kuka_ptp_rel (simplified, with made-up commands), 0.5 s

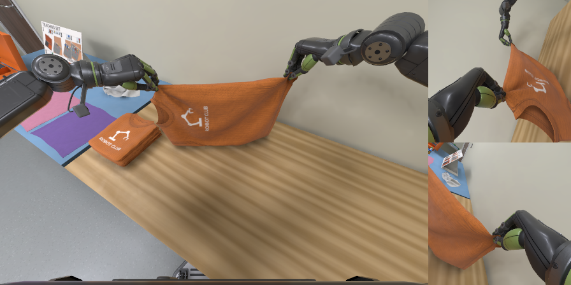R joints 107 62 -95 102 80 -41 22, 582 -229 335, 34 15 -93, 83 41 38, 0, tips 16 40 125, 24 51 126, 3 47 125, -13 47 121, -27 49 109. L joints 75 62 -68 94 133 -39 -75, 563 183 303, 52 -42 -74, -10 83 -54, 0, tips 13 -41 124, 20 -46 124, 3 -49 126, -12 -47 121, -27 -49 109. Torso joints 427. Base. Head 0 50. Camera 100 0 592, 64 0 -77, 0 -100 0

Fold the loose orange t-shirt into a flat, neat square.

R: PTP_REL {A1 -2.92, A2 7.38, A3 -1.31, A4 12.70, A5 -5.72, A6 -2.18, A7 5.42}
L: PTP_REL {A1 -6.85, A2 7.31, A3 -0.86, A4 11.59, A5 -1.09, A6 3.87, A7 1.08}
